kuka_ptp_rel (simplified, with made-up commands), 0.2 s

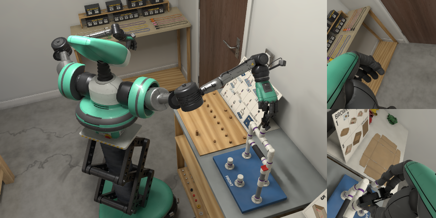R joints 44 130 -43 78 82 -106 98, 117 -748 418, 1 0 -100, -79 -61 -1, 32, tips 17 28 124, 21 80 125, 3 68 125, -9 33 67, -20 34 61. L joints 109 52 -90 109 70 -77 59, 534 157 308, 0 0 -100, -100 1 0, 60, tips 15 -9 124, 21 -84 125, 4 -84 125, -13 -85 122, -28 -87 109. Torso joints 285. Base. Camera -902 -783 1298, 66 35 -66, 41 -91 -7

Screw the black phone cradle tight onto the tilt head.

R: PTP_REL {A1 -12.70, A2 -3.14, A3 5.01, A4 -12.26, A5 6.21, A6 -6.80, A7 12.51}
R: GRIP(29.8)
L: PTP_REL {A1 -0.12, A2 0.14, A3 -0.07, A4 0.11, A5 -0.09, A6 0.14, A7 0.03}
L: GRIP(60.1)
SET_torso({t1 1.0})
